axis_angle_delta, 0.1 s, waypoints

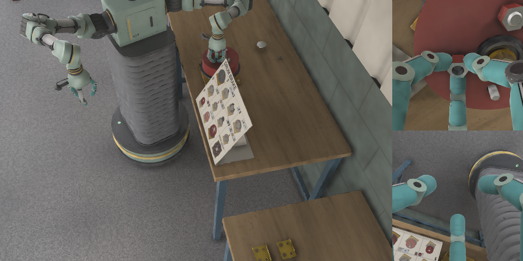R 444 -429 324, 1 1 -100, -93 36 0, 50, tips 0 -33 147, 28 16 147, -28 17 146. L 371 282 149, 0 1 -100, -84 54 1, 13, tips 0 15 146, 13 -7 146, -12 -6 146. Base. Camera 1621 -579 1518, -52 31 -80, 51 86 0

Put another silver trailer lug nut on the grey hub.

right position: 0.0 -0.1 -0.1; rotation: -0.60 0.20 0.78 0.2; gripper: 5.0; thumb: 0.0 0.0 0.0; index: 0.0 0.0 0.0; middle: 0.0 0.0 0.0
left position: 0.1 -0.1 -0.3; rotation: -0.57 -0.42 -0.71 0.9; gripper: 0.0; thumb: 0.0 -1.7 -0.9; index: -2.2 1.2 -1.4; middle: 2.1 1.3 -1.4
base: 0.0 0.0 0.0
